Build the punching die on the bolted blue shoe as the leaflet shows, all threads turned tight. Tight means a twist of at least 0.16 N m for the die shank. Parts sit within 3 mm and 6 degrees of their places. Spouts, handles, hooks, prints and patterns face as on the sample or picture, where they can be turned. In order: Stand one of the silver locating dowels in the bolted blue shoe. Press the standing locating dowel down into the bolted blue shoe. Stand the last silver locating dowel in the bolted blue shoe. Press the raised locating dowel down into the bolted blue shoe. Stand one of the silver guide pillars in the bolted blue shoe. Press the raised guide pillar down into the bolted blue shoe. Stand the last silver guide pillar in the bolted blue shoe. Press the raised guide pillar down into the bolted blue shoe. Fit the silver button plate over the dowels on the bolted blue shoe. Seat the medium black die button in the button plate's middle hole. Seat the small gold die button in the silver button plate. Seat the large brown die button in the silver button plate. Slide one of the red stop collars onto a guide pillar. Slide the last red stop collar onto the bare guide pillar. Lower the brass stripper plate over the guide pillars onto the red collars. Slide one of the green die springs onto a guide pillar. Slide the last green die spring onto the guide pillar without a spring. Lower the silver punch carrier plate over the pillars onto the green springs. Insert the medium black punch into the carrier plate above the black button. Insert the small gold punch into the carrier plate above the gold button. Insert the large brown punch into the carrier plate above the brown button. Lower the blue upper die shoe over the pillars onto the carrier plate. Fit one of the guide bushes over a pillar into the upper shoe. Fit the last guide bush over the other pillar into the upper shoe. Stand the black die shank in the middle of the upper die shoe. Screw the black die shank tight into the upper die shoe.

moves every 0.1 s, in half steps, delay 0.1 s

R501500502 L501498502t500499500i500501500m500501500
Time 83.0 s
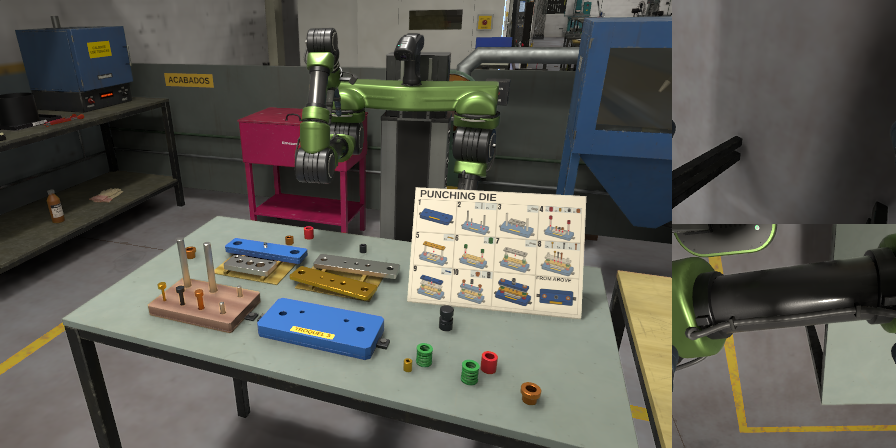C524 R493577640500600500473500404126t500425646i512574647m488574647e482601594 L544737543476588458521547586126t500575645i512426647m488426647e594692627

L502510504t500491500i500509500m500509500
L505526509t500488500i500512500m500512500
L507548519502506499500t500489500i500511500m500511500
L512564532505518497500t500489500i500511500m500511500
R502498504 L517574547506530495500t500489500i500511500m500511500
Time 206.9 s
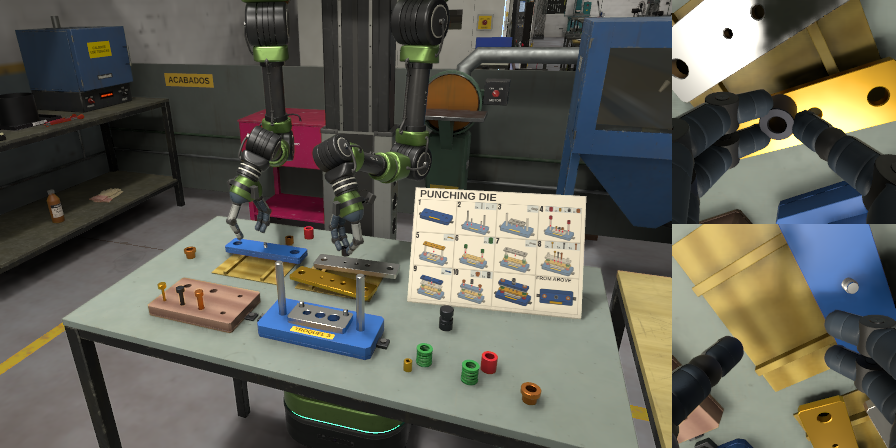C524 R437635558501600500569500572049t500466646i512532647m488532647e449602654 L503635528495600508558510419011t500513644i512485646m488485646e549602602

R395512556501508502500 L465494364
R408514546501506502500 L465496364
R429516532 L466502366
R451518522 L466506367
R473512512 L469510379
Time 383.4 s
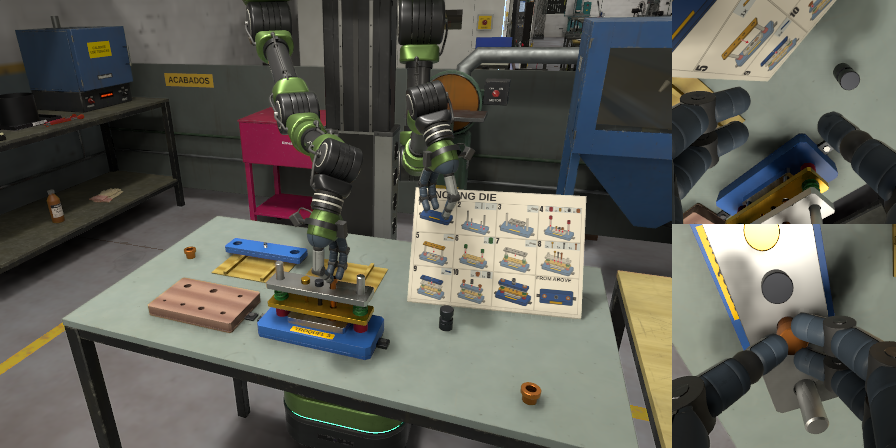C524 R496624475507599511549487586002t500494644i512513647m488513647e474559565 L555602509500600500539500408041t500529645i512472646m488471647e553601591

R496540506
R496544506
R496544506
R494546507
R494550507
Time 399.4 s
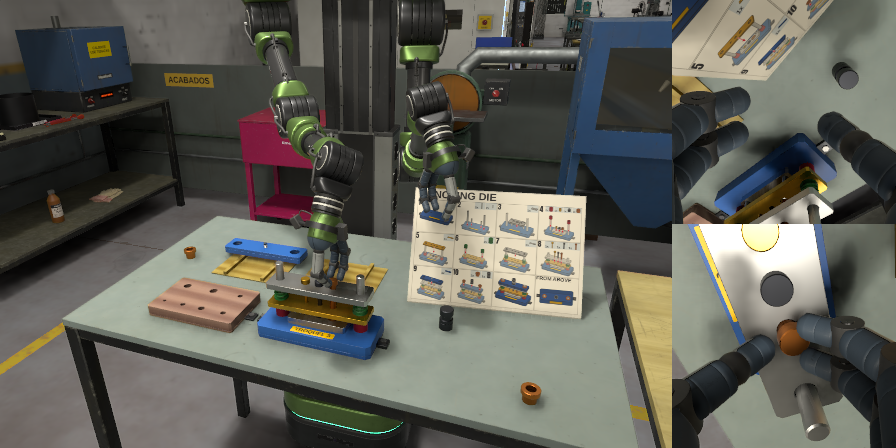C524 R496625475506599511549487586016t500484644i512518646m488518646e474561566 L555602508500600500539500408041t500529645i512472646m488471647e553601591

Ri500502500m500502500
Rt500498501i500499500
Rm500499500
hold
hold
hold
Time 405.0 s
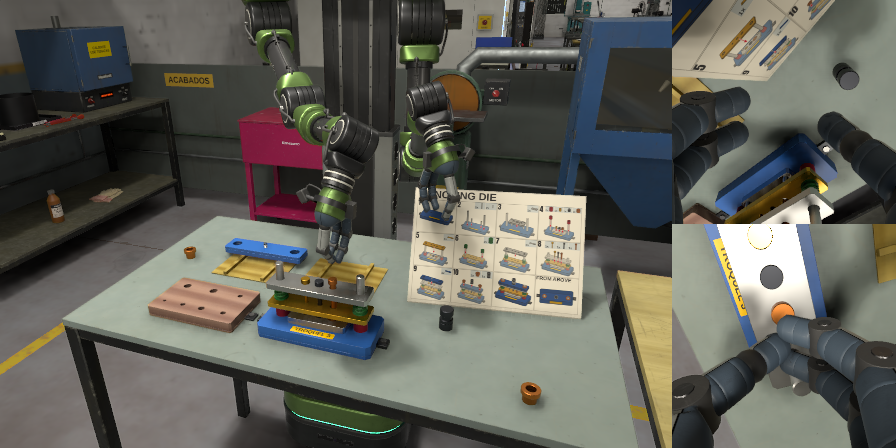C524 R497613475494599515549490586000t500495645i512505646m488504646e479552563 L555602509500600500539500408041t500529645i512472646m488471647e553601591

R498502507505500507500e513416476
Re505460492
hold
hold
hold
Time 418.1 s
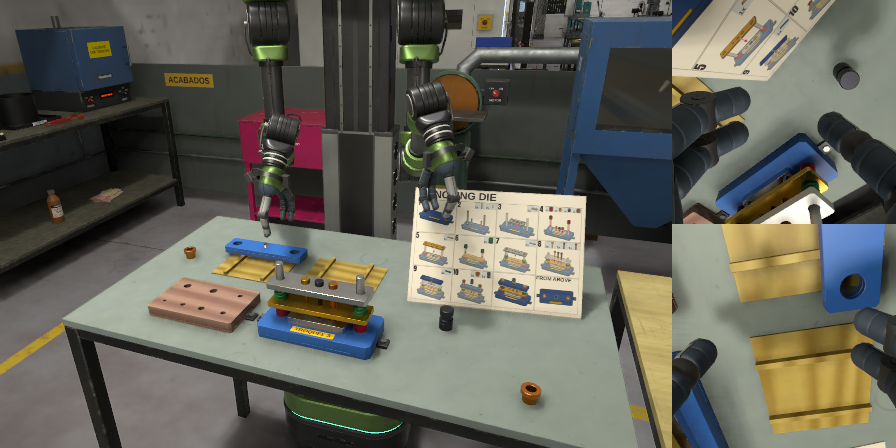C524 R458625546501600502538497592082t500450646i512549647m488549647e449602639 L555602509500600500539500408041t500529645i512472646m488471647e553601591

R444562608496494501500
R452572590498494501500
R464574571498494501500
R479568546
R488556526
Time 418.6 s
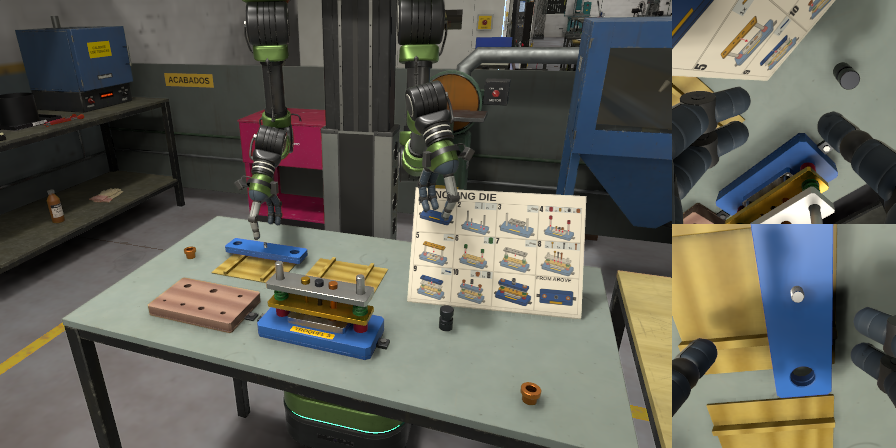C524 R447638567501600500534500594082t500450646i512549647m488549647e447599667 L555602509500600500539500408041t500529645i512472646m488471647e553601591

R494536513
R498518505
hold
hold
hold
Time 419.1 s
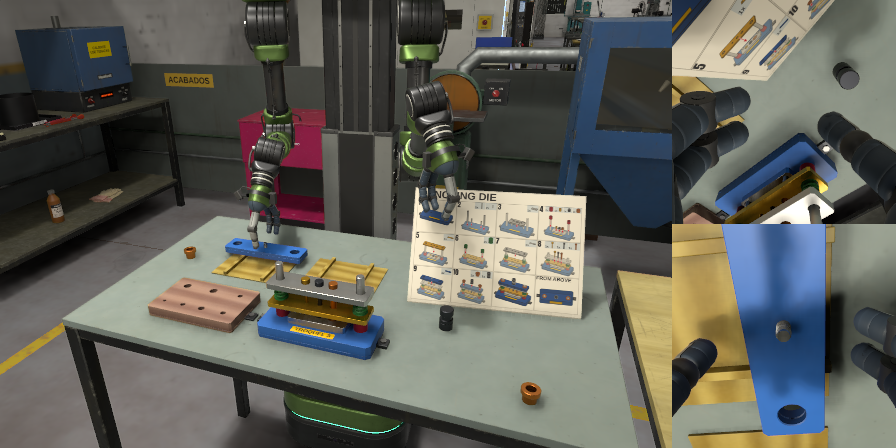C524 R446645569501600500533500594082t500450646i512549647m488549647e448597672 L555602508500600500539500408041t500529645i512472646m488471647e553601591

hold
R501500502
hold
R502502499
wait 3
R501512502t500504500i500496500m500496500
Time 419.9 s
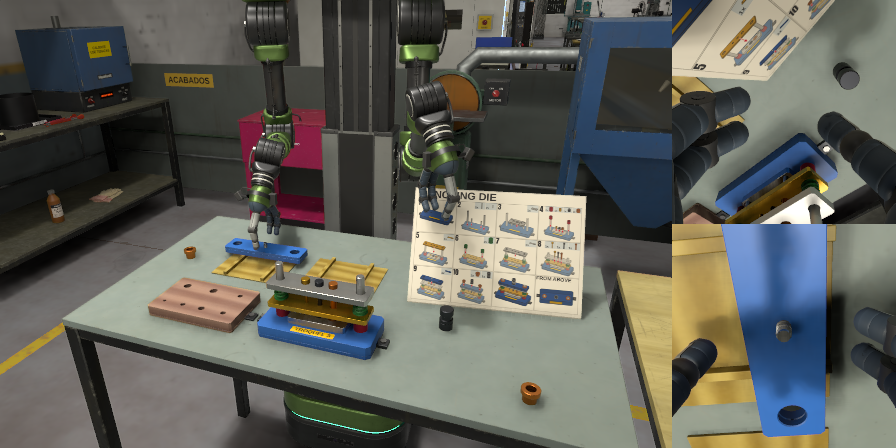C524 R446646569500600500533500594082t500450646i512549647m488549647e447597672 L555602509500600500539500408041t500529645i512472646m488471647e553601591

R501524502499502503500t500505500i500495500m500495500
R503536501t500505500i500495500
R503542501t500505500i500495500m500495500
R501540502t500505500i500495500m500495500
R501536502t500505500i500495500m500495500
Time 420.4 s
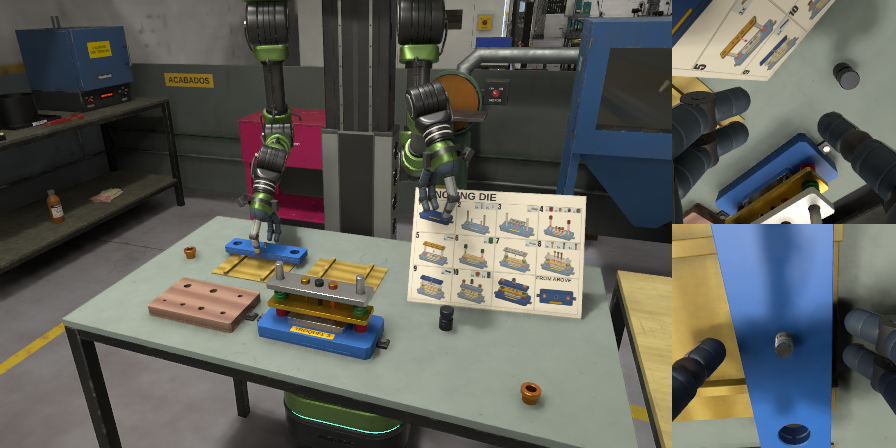C524 R446651569499600500534500594069t500456646i512543647m488543647e447597672 L555602509500600500539500408041t500529645i512472646m488471647e553601591

R501526502t500505500i500495500m500495500
R501518502t500505500i500495500m500495500
Rt500505500i500495500m500495500
Rt500505500i500495500m500495500
Rt500506499m500495499
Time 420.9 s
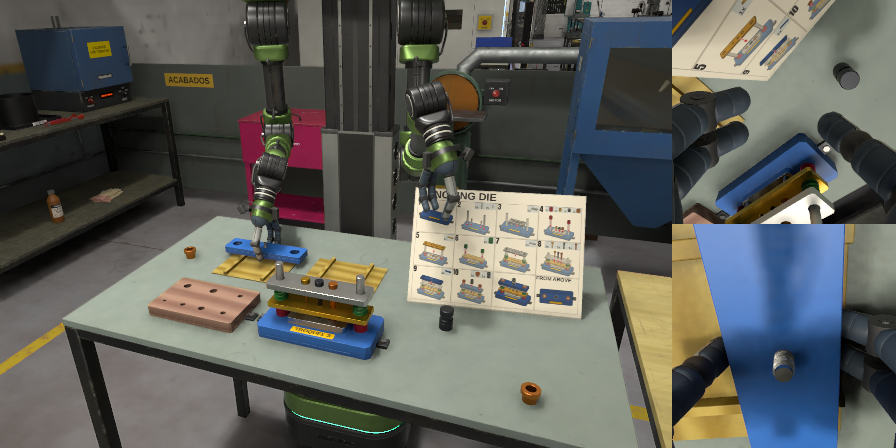C524 R446656569499600500534501594057t500463646i512537647m488537647e447597672 L555602509500600500539500408041t500529645i512472646m488471647e553601591

Rt500519495i500486497m500486497
Rt500531490i500476494m500476494
Rt500533488i500474493m500473493
R501498502t500534488i500472493m500472493
R501492502
R501486502
R501478502
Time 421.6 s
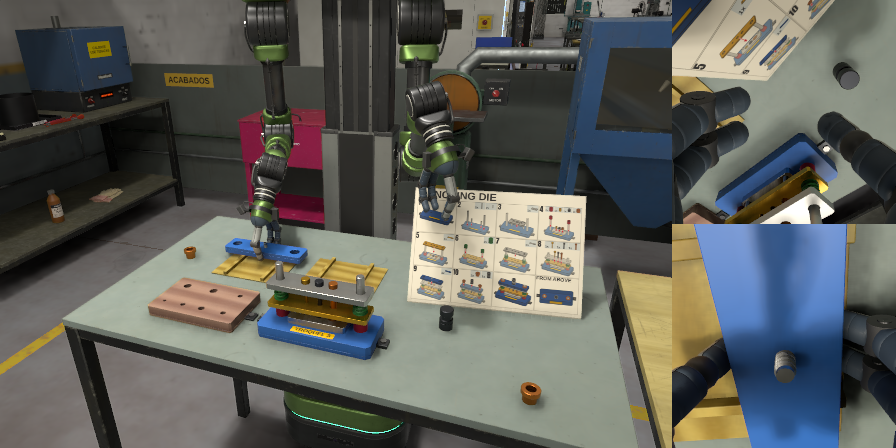C524 R446656569499600500534500594054t500465645i512536646m488536646e447597672 L555602509500600500539500408041t500529645i512472646m488471647e553601591

R503462497
R507444485
R519428463
R531406440
R542404417500500500500
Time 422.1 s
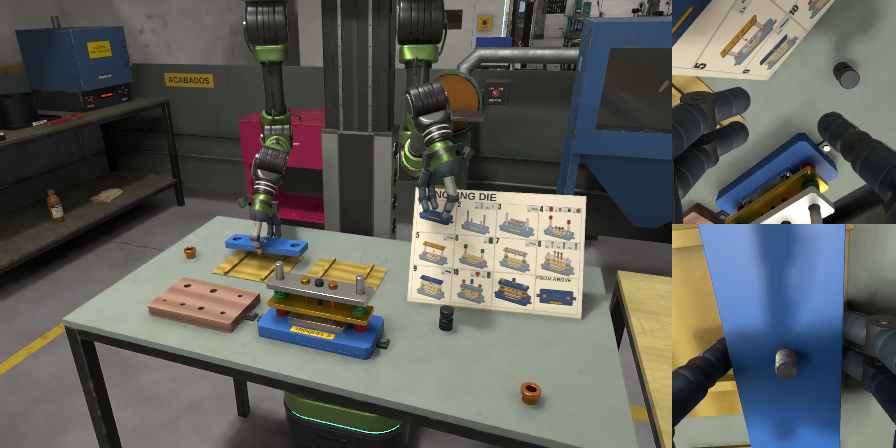C524 R447649566499600500534500594054t500465645i512536647m488536647e447598670 L555602509500600500539500408041t500529645i512472646m488471647e553601591

R549404401
R554416393
R557420388
R558424385
R560428384
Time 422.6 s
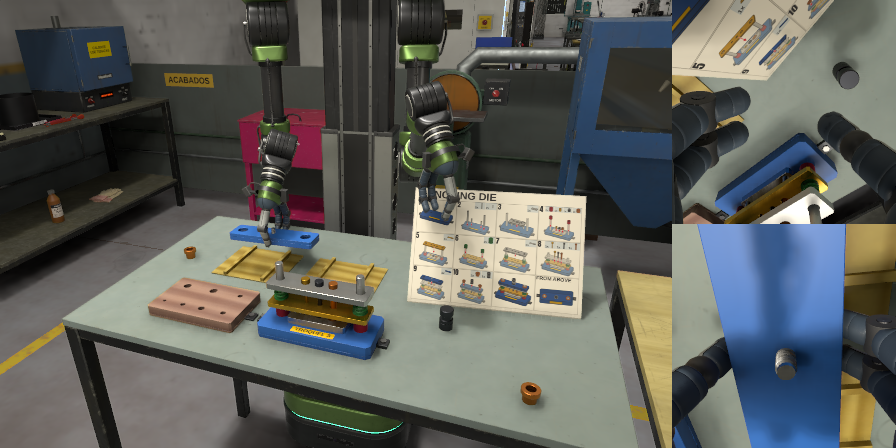C524 R458634545499600500534500594054t500465645i512536647m488536647e448602646 L555602508500600500539500408041t500529645i512472646m488471647e553601591

R559432382
R559434382
R559436381
R560438380
R560440378499500498500
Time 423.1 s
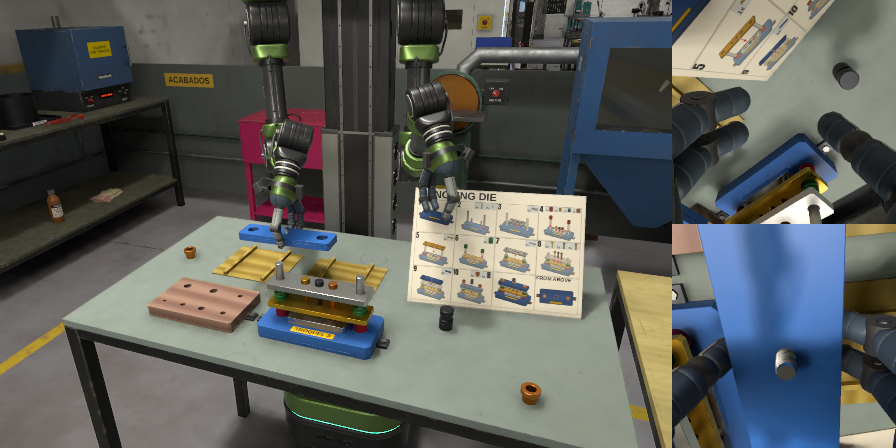C524 R470623520499600501534500594054t500465645i512536647m488536647e455599617 L555602508500600500539500408041t500529645i512472646m488471647e553601591

R560442378
R560446378
R560450378
R556458386
R551468396
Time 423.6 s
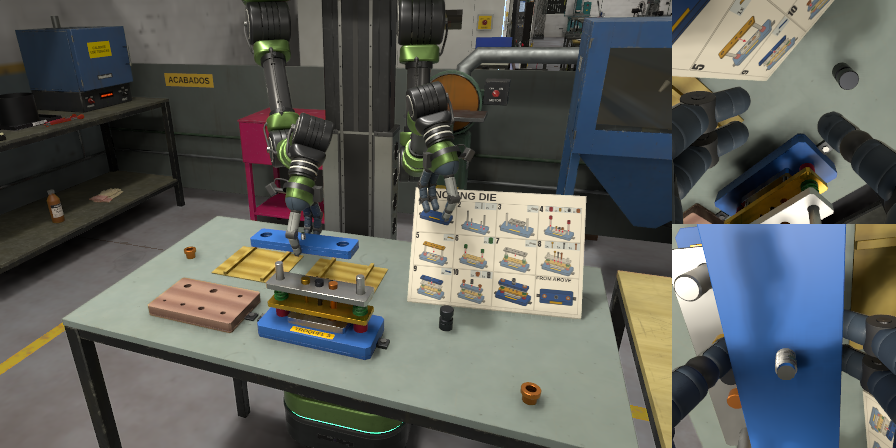C524 R482615494500600501534499594054t500465645i512536647m488536647e464587592 L555602508500600500539500408041t500529645i512472646m488471647e553601592

R542484417
R530498442
R515504467
hold
hold
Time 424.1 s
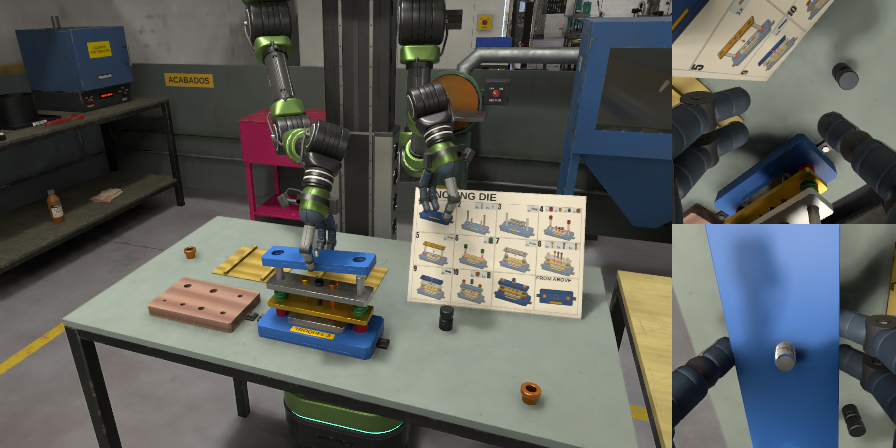C524 R489616480500600501534499594054t500465645i512536647m488536647e469575578 L555602508500600500539500408041t500529645i512472646m488471647e553601592

R499486503
hold
hold
R501484502499500503500
R501486502500500506500
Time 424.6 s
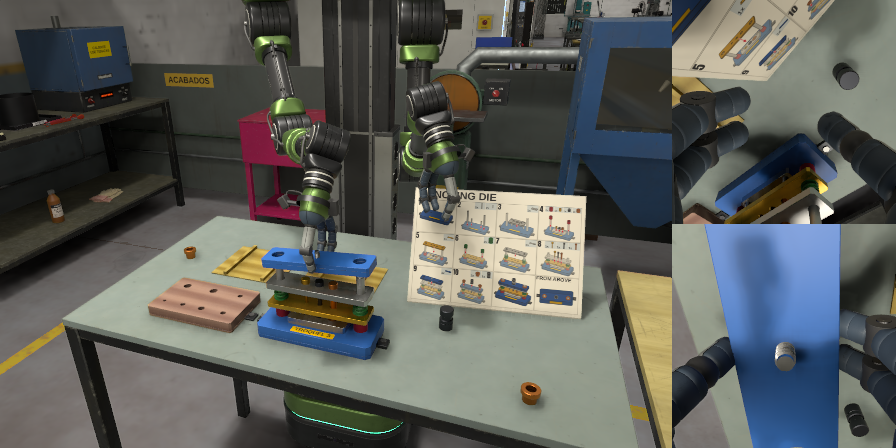C524 R490616479500600501534500594054t500465645i512536647m488536647e469575577 L555602508500600500539500408041t500529645i512472646m488471647e553601592

R503496501502500510500
R503510501502500510500
R503520501
R501522502
R499520504
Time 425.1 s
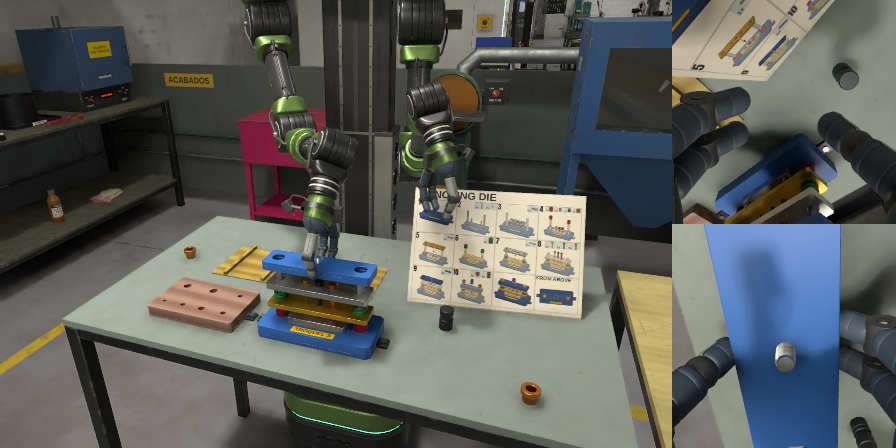C524 R490620478495600501534500594054t500465645i512536647m488536647e471573577 L555602508500600500539500408041t500529645i512472646m488471647e553601592

R499518504500500500500
R498514505
R499510504
R499506504
R499502504
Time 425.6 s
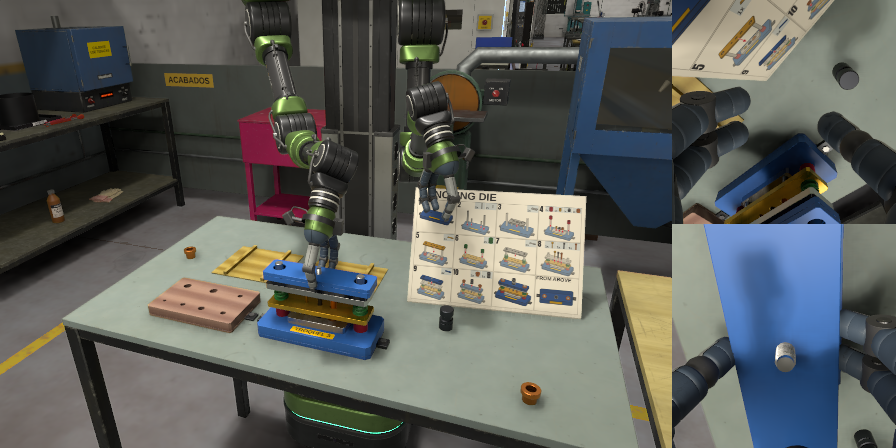C524 R490626478494600502534500594054t500465645i512536647m488536647e471574577 L555602508500600500539500408041t500529645i512472646m488471647e553601592

hold
hold
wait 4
R498484505
R498482505
hold
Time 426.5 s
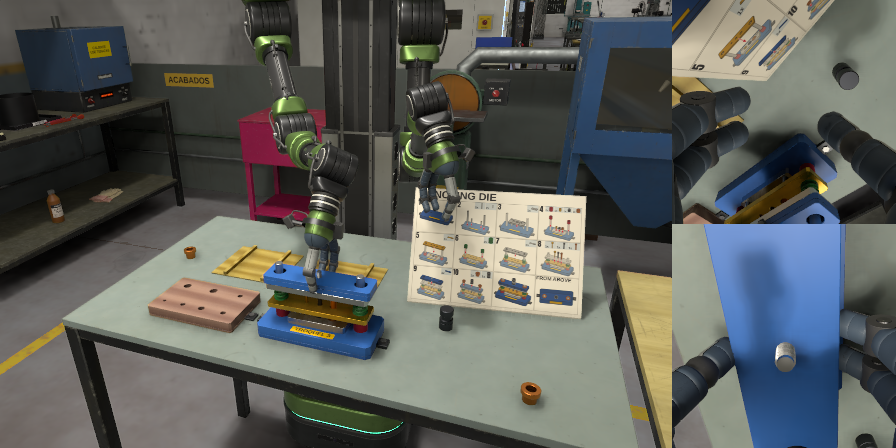C524 R490628479494600502534500594054t500465645i512536647m488536647e471574577 L555602508500600500539500408041t500529645i512472646m488471647e553601592

hold
hold
R499484504
R499476504
R499466504
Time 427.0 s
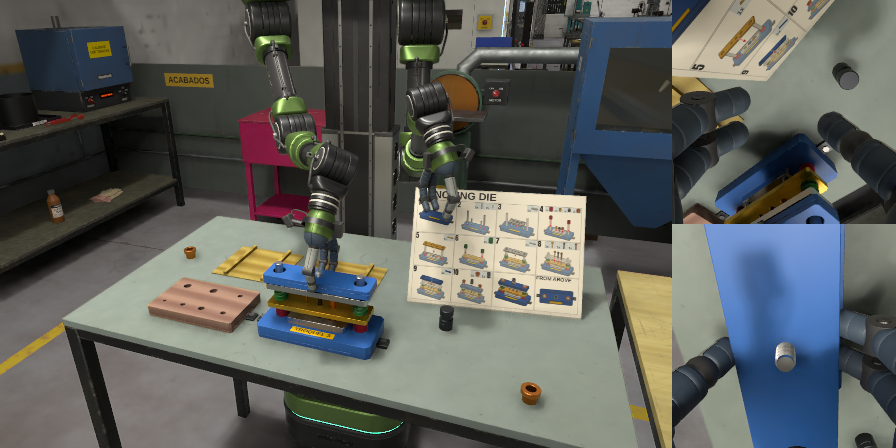C524 R490627479494600502534500594054t500465645i512536647m488536647e471574577 L555602508500600500539500408041t500529645i512472646m488471647e553601592

R499458504
R499456504
R499454504
R499456504
R499454504
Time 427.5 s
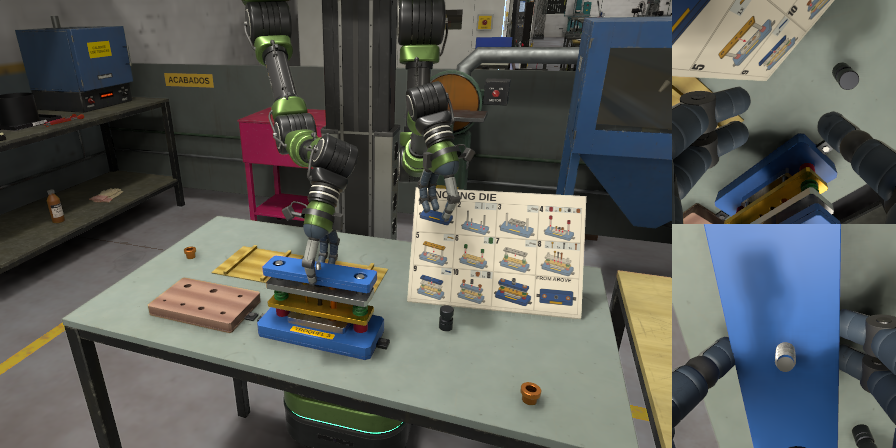C524 R490622479494600502534500594054t500465645i512536647m488536647e471574577 L555602508500600500539500408041t500529645i512472646m488471647e553601592

R499454504
R499454504
R499456504
R499464504
hold
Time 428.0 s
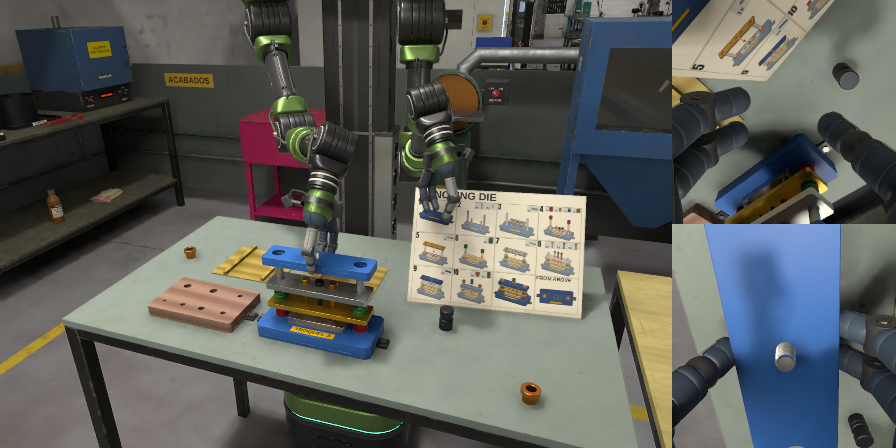C524 R490616479494600502534500594054t500465645i512536647m488536647e471573576 L555602508500600500539500408041t500529645i512472646m488471647e553601592

hold
hold
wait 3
R498488505
hold
hold
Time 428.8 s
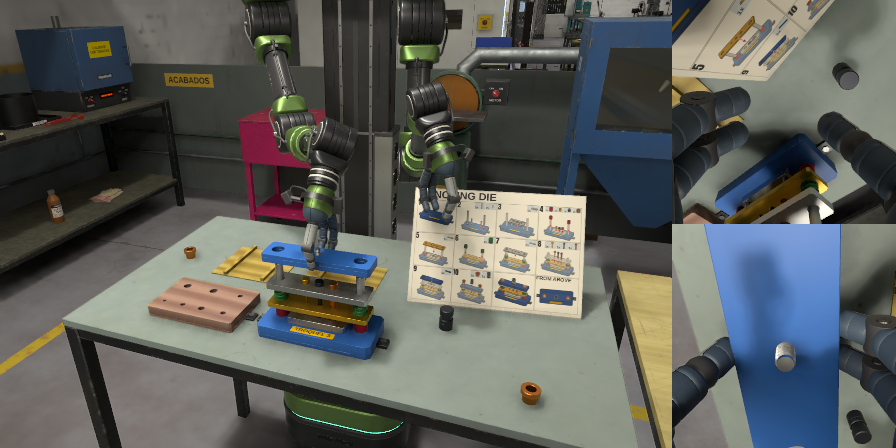C524 R490614479494600502534500594054t500465645i512536647m488536647e471573576 L555602508500600500539500408041t500529645i512472646m488471647e553601592

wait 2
R499490503501500502500
R501494502
R501504502
R501514502501500502500
R499522504
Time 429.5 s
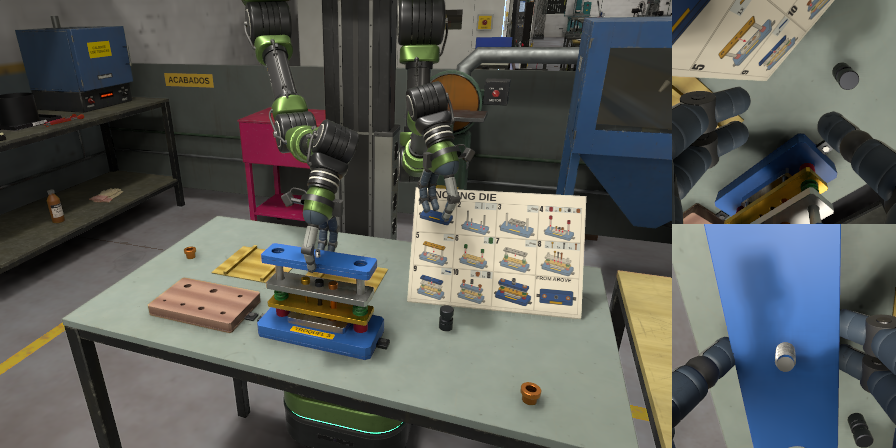C524 R490616479494600502534500594054t500465645i512536647m488536647e471573576 L555602508500600500539500408041t500529645i512472646m488471647e553601592

R499524504
R499524504
R498522505
R498516505
R498510505
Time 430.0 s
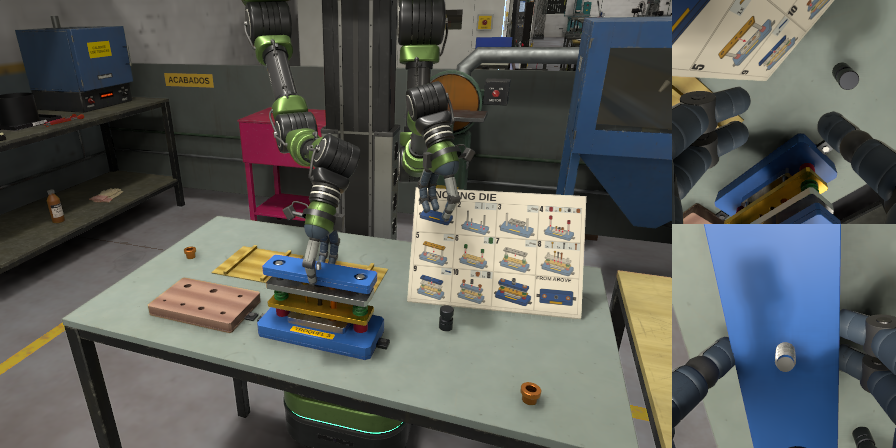C524 R490623478493600503534500594054t500465645i512536647m488536647e472573576 L555602508500600500539500408041t500529645i512472646m488471647e553601592

R499504503
R499502503
hold
hold
hold
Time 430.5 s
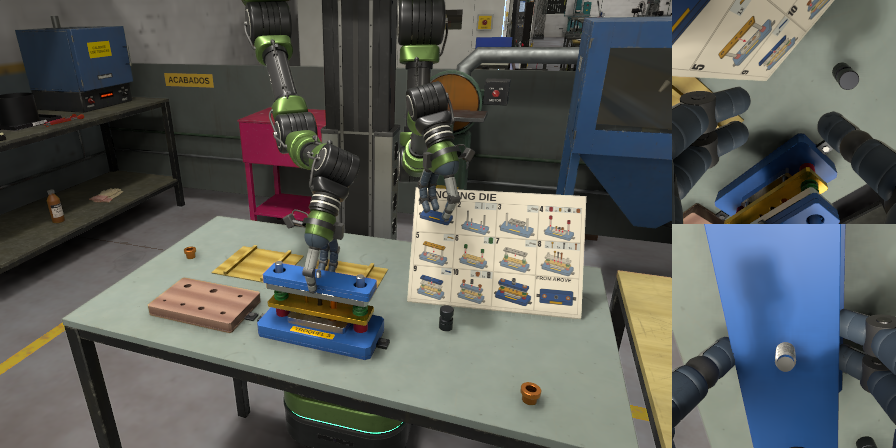C524 R490628478493600503534500594054t500465645i512536647m488536647e471573576 L555602508500600500539500408041t500529645i512472646m488471647e553601592

R499498504t500526492i500479495m500479495
Rt500509498i500493499m500493499
Rt500499500i500501500m500501500
Rt500498500i500502500m500502500
Rt500497500i500503500m500503500
Rt500496500i500504500m500504500
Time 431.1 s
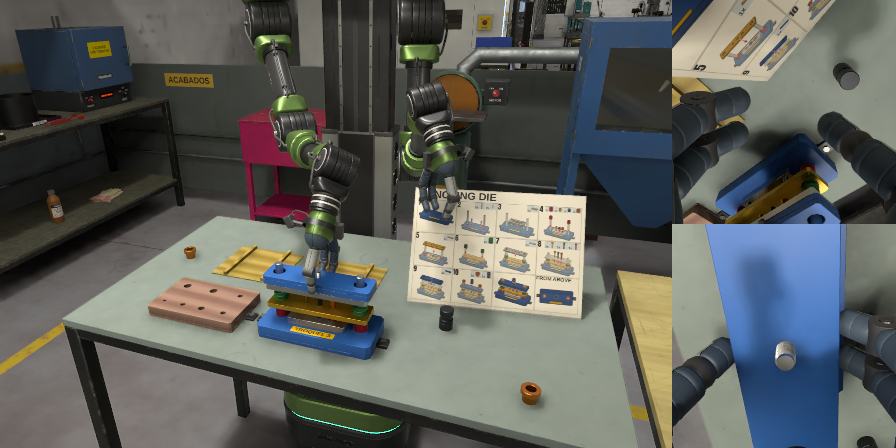C524 R490627478493600502534500594058t500463645i512538647m488538647e471573576 L555602509500600500539500408041t500529645i512472646m488471647e553601592

Rt500487501i500511500m500511500
R498500505t500487501
hold
hold
hold
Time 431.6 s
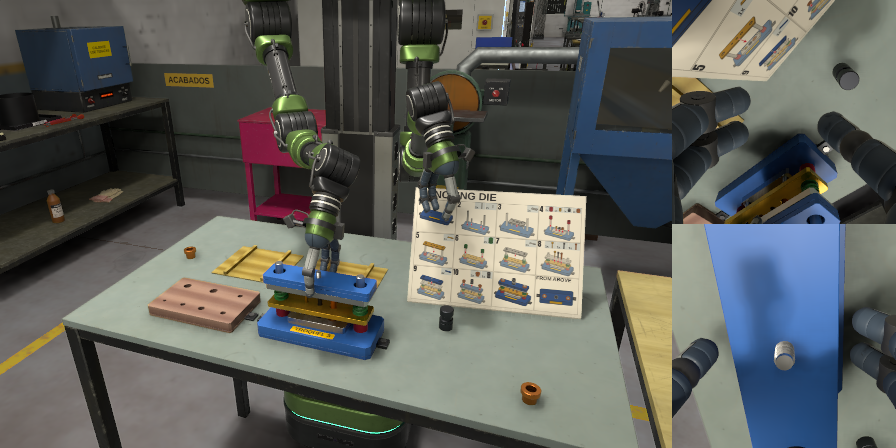C524 R490627479493600502534500594082t500450646i512549647m488549647e471573576 L555602509500600500539500408041t500529645i512472646m488471647e553601591

hold
R499478503
R499456503
R499434503498502494500
R498428505497502491500
R495434504496500489500
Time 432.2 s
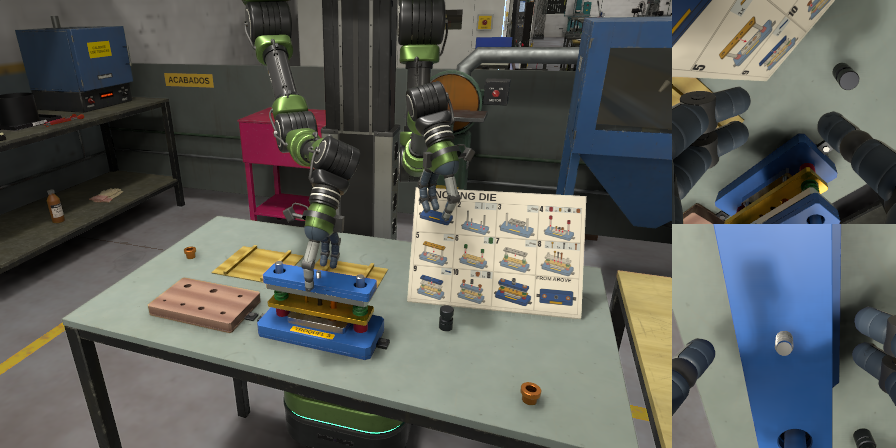C524 R490622478494600502534500594084t500449646i512550647m488550647e471573576 L555602509500600500539500408041t500529645i512472646m488471647e553601591

R497446503497500491500
R497466503
R499482503
R499492503499500498500
hold
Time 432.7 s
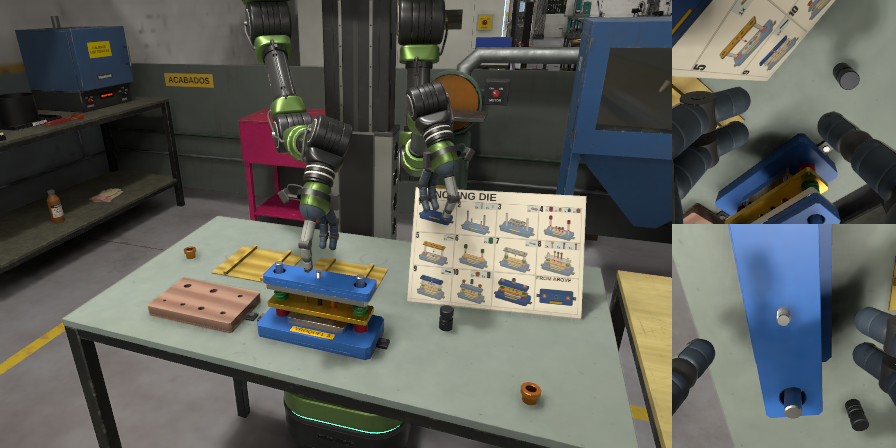C524 R490613479499600500535500594084t500449646i512550647m488550647e470574576 L555602509500600500539500408041t500529645i512472646m488471647e553601591

hold
hold
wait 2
R498500501
hold
hold
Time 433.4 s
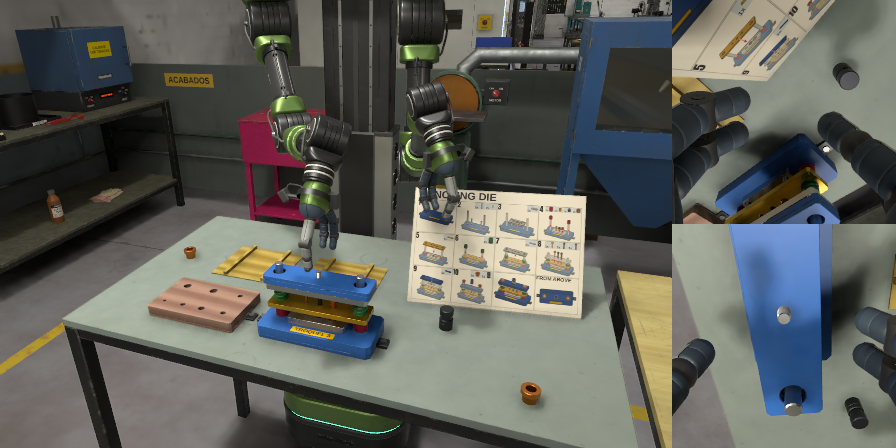C524 R490613479500600500535500594084t500449646i512550647m488550647e470574576 L555602509500600500539500408041t500529645i512472646m488471647e553601591

hold
hold
B500502499
B498509498
B496518496
B495528493
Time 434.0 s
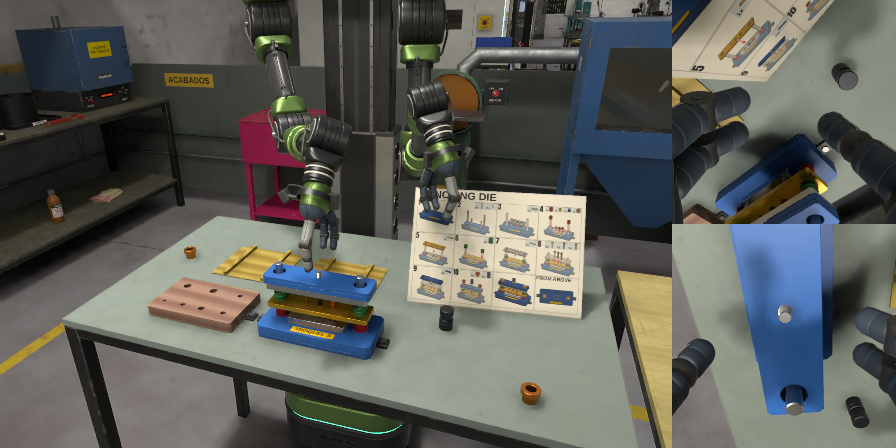C524 R490613478500600500535500594084t500449646i512550647m488550647e471573576 L556602508501600500539500408041t500529645i512472646m488471647e554601591

B494537491
B492545490
B490551488
B490556487
B490558486
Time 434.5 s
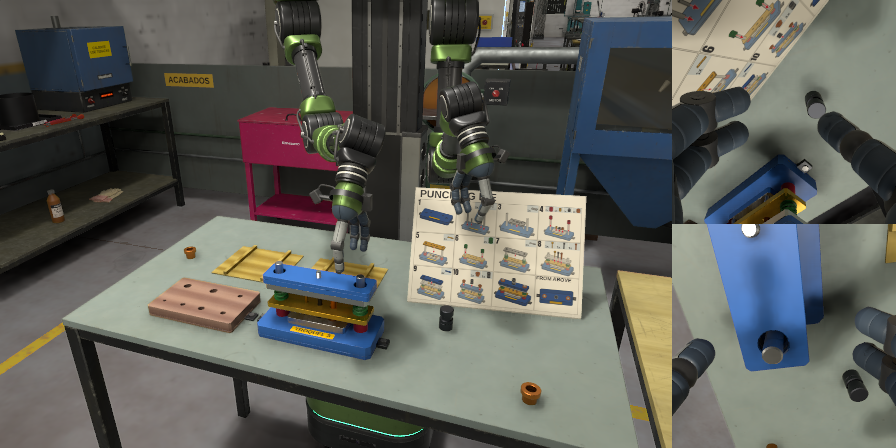C524 R508613476500600500538500592084t500449646i512550647m488550647e490573575 L575602504500600500535500406041t500529645i512472646m488471647e573601587

B490559486
B489559486
R497498503 B490558486
B490555487
B491550488
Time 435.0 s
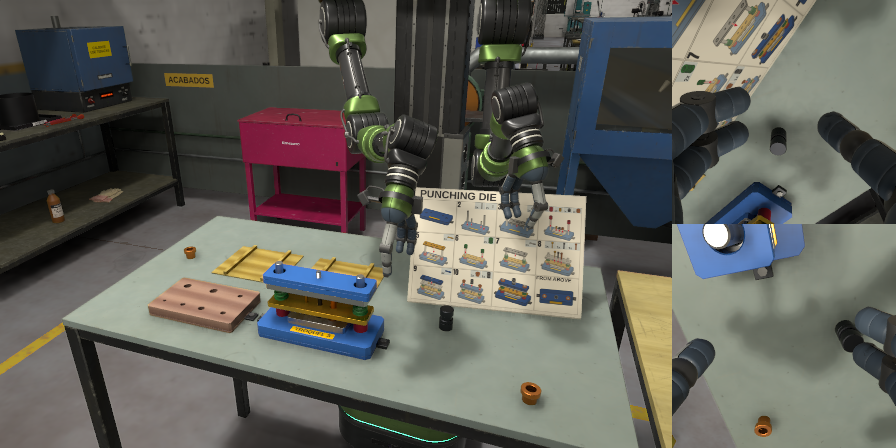C524 R531613472500600500543500590084t500449646i512550647m488550647e518573571 L599602496500600500530500405041t500529645i512472646m488471647e602601579

B492543490
B494535492
B495526494
B497517495
hold
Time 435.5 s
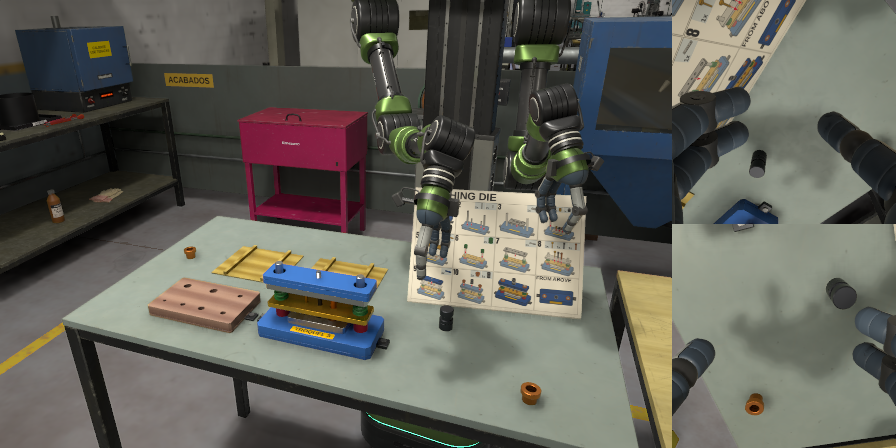C524 R545613469500600500546500589084t500449646i512550647m488550647e537574569 L614602491500600500527500404041t500529645i512472646m488471647e621601573

hold
hold
hold
hold
hold
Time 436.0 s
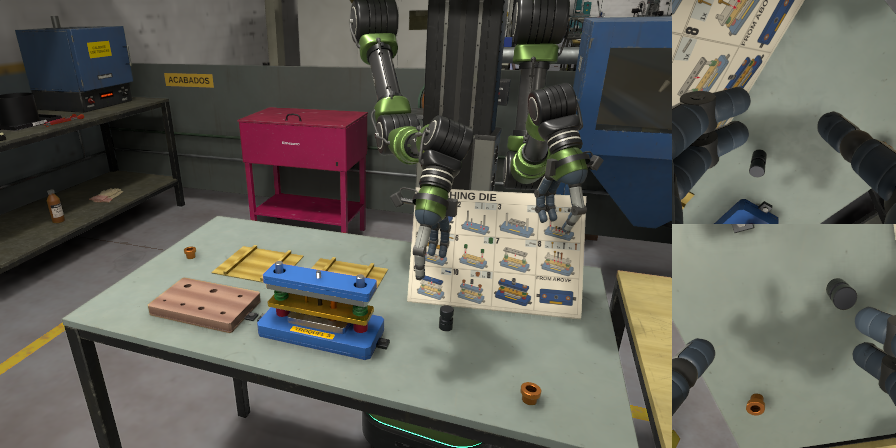C524 R545613469500600500546500589084t500449646i512550647m488550647e538574568 L613602490500600500527500404041t500529645i512472646m488471647e623601573

R487488514t500507500i500494500m500493500 L491478505t500507500i500493500m500494500
R462478527500502500500t500511500i500489500m500489500 L475456508499498498500
R431478545500510500500t500511500m500489500 L453440513502488495500
R410486560500518500500t500501500i500500499m500499500 L434436521502476490500
R396494572502524499500t500509499i500493499m500493499 L415436524494470485500
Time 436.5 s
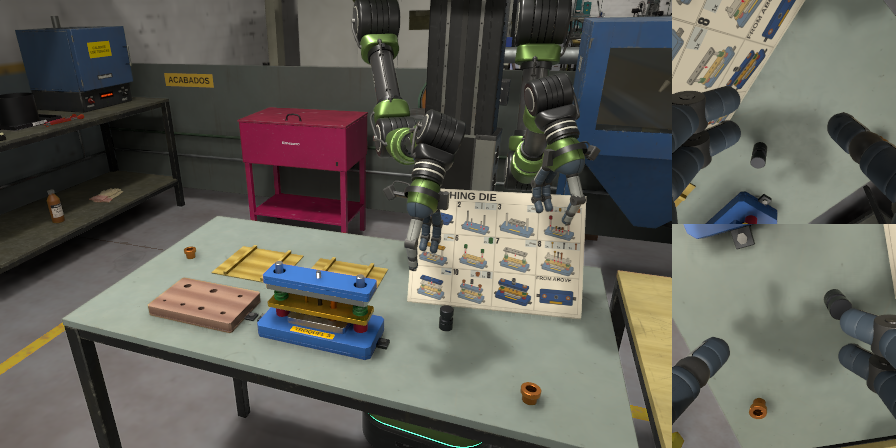C524 R539610473500600500549500587064t500459646i512540647m488540647e536576571 L610596491502600500530500405053t500536645i512466646m488466647e621600569

R388500579502528499500t500503500i500496500m500496500 L403434526485468483500m500499500
R384506581502530499500t500505500i500495500m500495500 L390434528474470480500
R382510582502530499500t500509499i500494500m500493500 L383434527468474478500
R382512581502530499500t500519496i500486498m500486498 L376434526467480479500
R381514582502530499500t500499500i500499500m500501500 L372434522467484479500
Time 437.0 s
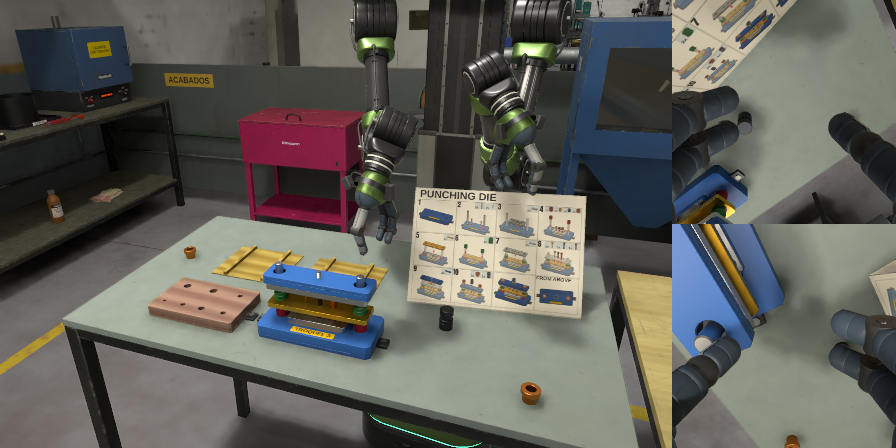C524 R516611488501600500565499576049t500467645i512534647m488533647e527586581 L590582495516598488548482414054t500536645i512465646m488465647e608597563

R382516581500530500500 L370432514470486482500
R382518581501530502500m500507501 L372432506476490483500
R382520581501530502500 L377430489483492489500
R383520579503530501500 L386430471488494495500
R384522581502532499500i500501500 L410436439496494502500
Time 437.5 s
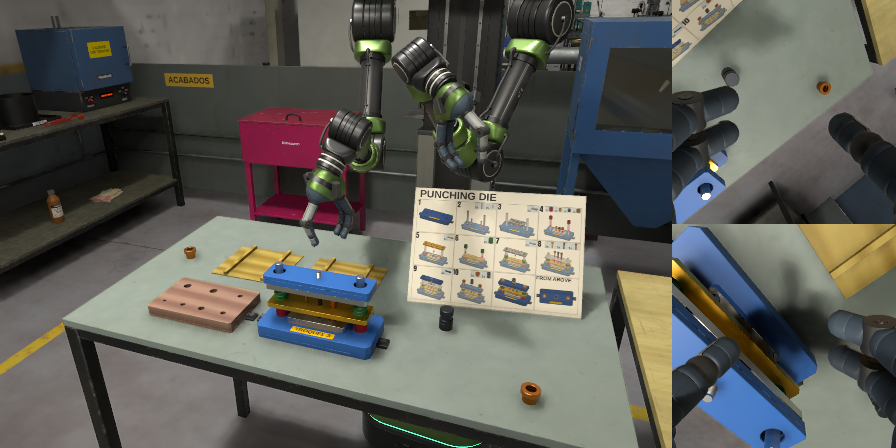C524 R491615505501600500580499560053t500464645i512534647m488535647e519592592 L563569496529592473551461424054t500536645i512465646m488465647e588589560

R385522578502532499500 L440450410504494507500
R386524580502530499500 L483476385511490512500
R388522579501530502500 L519502373518488513500
R388524579501530502500 L551528372523486513500
R388524579501530502500 L567546377527484513500
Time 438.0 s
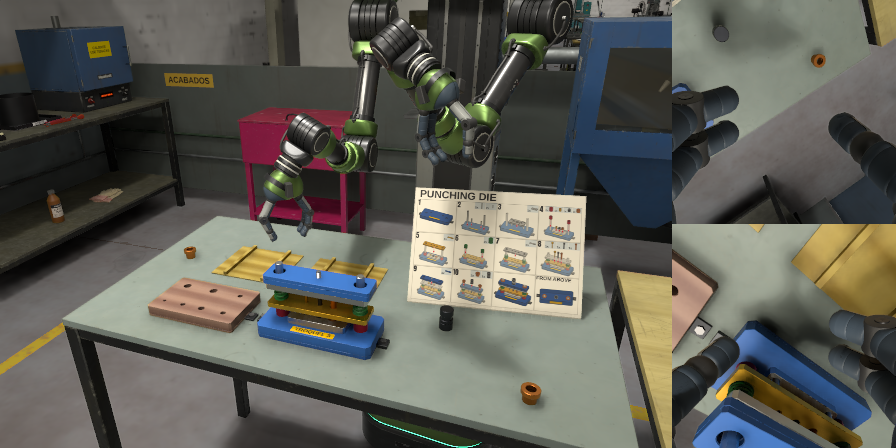C524 R467620521502600501591497541054t500464645i512535647m488535647e513595601 L555562476526594480558468425054t500536645i512465646m488465647e576575546

R386526580500530500500 L573564385533482512500
R386526580500530500500 L572574395537482510500
R384528581500530500500 L567580409540480508500
R386528580502532499500 L564582419540482508500
R386530580502532499500 L561590427533492508500
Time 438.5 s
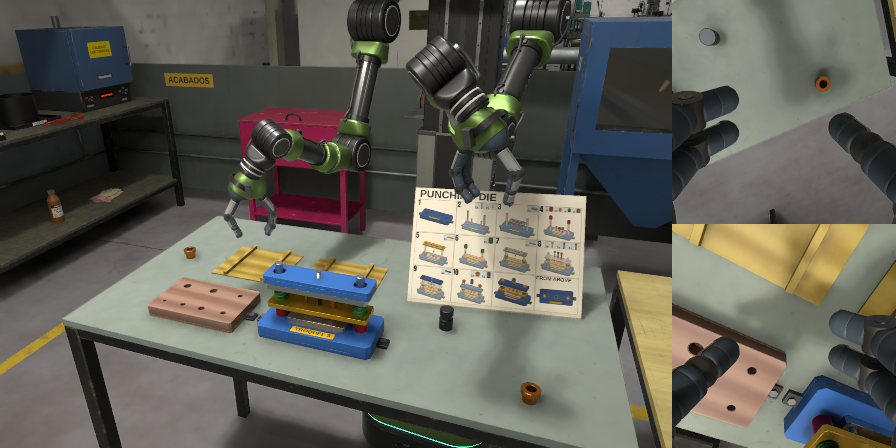C524 R443625537503600500598497521054t500464645i512535647m488535647e507596607 L567576454521597507569490429054t500536645i512465646m488465647e584566528

R386530580501530502500 L561600430524504508500
R386532580501530502500 L558608434512522510500
R387534581501530502500 L554614438500534513500
R388534579500530500500 L547616446492542515500
R388536579500530500500 L540614452490546516500
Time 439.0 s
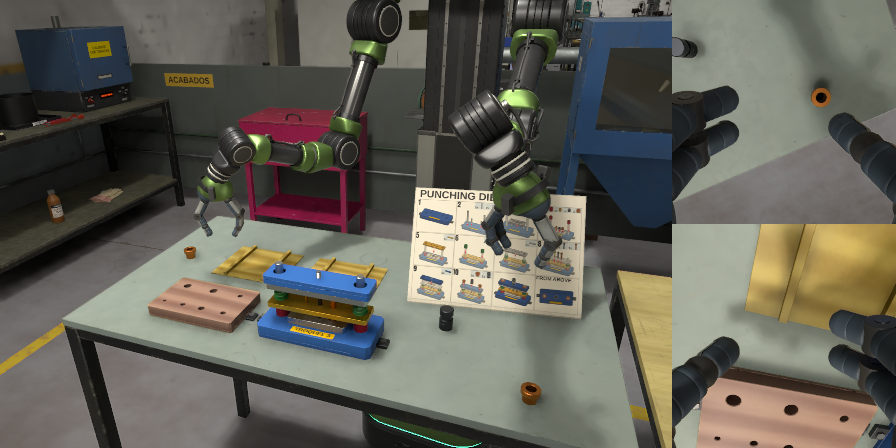C524 R419632553504600500600496499054t500464645i512535647m488535647e499595609 L579597440517597519562504422054t500536645i512465646m488465647e593562519

R389540578500530500500 L534612457490548516500
R393542576500530500500 L528610463490548516500
R404542568500526500500 L524608467490548516500
R420542558501520502500 L519606472491548518500
R441540542501512502500 L515606477492548520500
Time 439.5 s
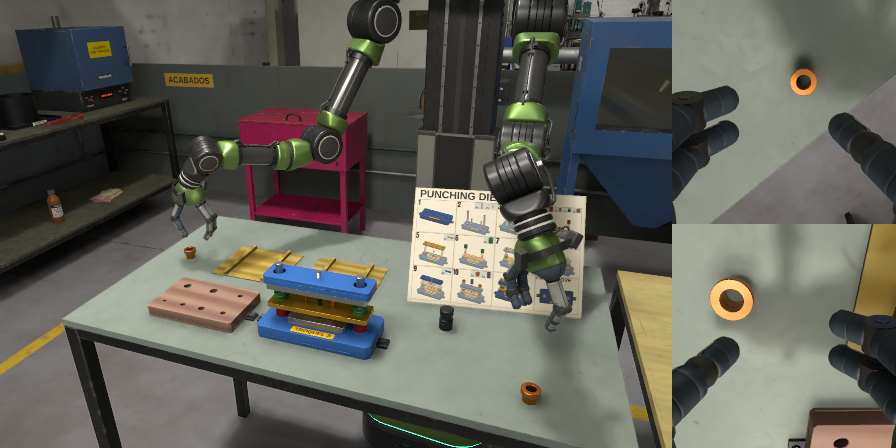C524 R397641567505600499598495479054t500464645i512535647m488535647e486590610 L584620431511599509533505406054t500536645i512465646m488465647e602571523

R461534529 L513604482494546519500
R480522517 L511598486496542518500
L508590489497534515500
L503578494498522510500
L503562496
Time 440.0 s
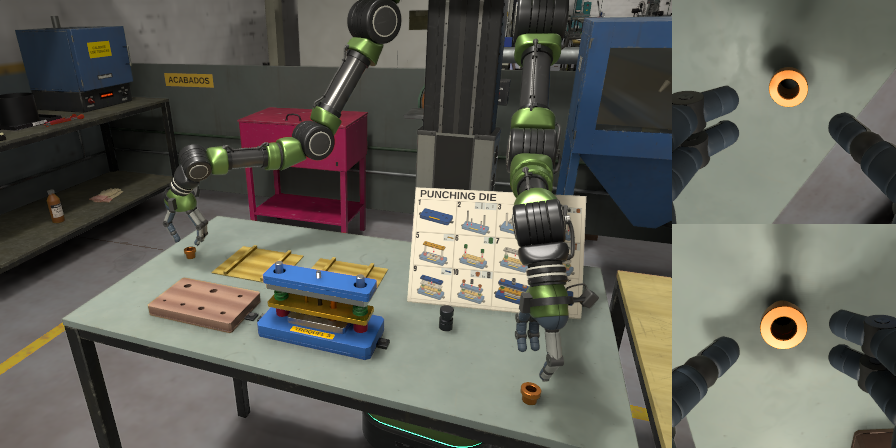C524 R390647572505600500597495475054t500464645i512535647m488535647e481587610 L586640427501600505504505400054t500536645i512465646m488465647e608574525

L503540501
hold
hold
L502500504498500501500
hold
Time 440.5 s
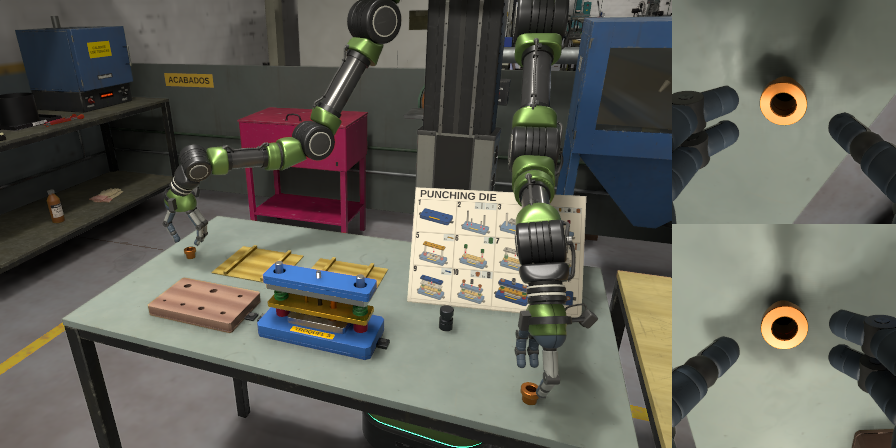C524 R390647572504600500597496475054t500464645i512535647m488535647e481587610 L586647427500600505501505400054t500536645i512465646m488465647e609573524

L501498502
hold
hold
R504498498
hold
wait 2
